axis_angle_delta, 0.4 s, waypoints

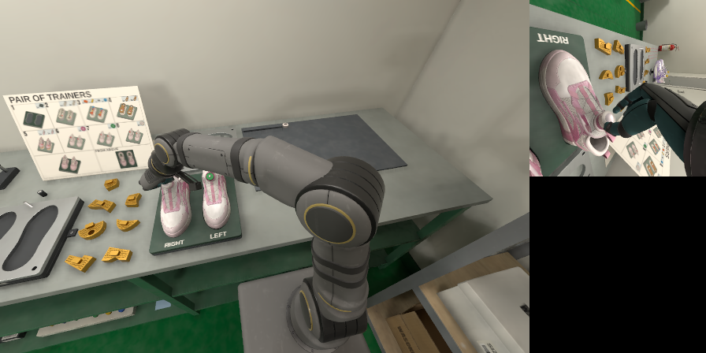R 426 347 964, 60 0 -80, -21 96 -16, 11, tips 13 23 105, 13 57 105, 5 36 62. Base. Head -12 48. Camera 17 143 1387, 66 -14 -74, -21 -98 0

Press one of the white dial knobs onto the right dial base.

position: 0.0 0.1 -0.1; rotation: -0.56 0.19 -0.81 0.8; gripper: 0.0; thumb: 0.0 0.9 -0.1; index: 0.1 -1.0 -0.2; middle: 0.0 0.0 0.0
base: 0.0 0.0 0.0
